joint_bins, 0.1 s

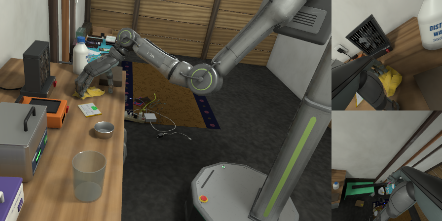R joints 132 14 22 15 -114 20, 673 -23 1725, 0 0 -100, 100 0 0, 114, tips 18 -13 147, 25 124 148, 5 125 149, -15 125 145, -33 123 122. L joints 20 21 83 -7 -80 52, 667 476 819, -1 -1 -100, -65 -76 2, 96, tips 18 1 148, 25 -111 149, 5 -115 149, -15 -114 145, -33 -115 127. Torso joints 841. Camera -11 1275 1365, 36 -79 -50, -85 -49 17

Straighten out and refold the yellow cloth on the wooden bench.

128 128 128 128 128 128 255 128 128 128 128 128 128 128 128 128 128 128 128 128 128 128 128 128 128 129 128 127 209 128 128 128 128 127 128 128 128 128 128 128 128 128 128 128 128
